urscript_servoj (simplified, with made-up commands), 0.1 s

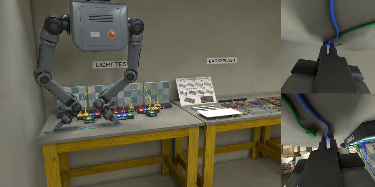R joints 13 4 -63 52 -41 -95 17, 234 -156 20, -9 -68 -73, 99 -13 0, 15. L joints 19 21 -76 61 -34 -87 3, 293 293 20, 10 73 -68, -99 13 0, 12. Torso joints 750. Base. Camera -1308 265 595, 91 -37 -21, -38 -93 -2
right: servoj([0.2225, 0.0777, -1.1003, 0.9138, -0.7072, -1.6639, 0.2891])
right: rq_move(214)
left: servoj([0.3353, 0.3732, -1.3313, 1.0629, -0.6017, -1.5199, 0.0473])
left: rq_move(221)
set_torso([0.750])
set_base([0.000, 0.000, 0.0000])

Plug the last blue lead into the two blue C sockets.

right: rq_move(255)
left: rq_move(255)
